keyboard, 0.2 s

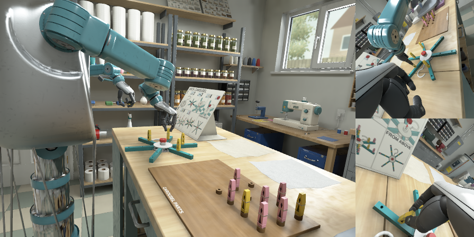R -32 244 1000, 2 100 -1, 97 -2 -24, 2, tips 15 34 124, 16 57 125, 7 45 63. L -262 163 1092, 0 100 0, -93 0 37, 6, tips 17 -31 107, 18 -62 108, 6 -44 74. Base. Camera 316, 1 19 98, 100 -5 0

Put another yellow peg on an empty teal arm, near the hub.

R> thumb 0 -2 0 index 0 2 0
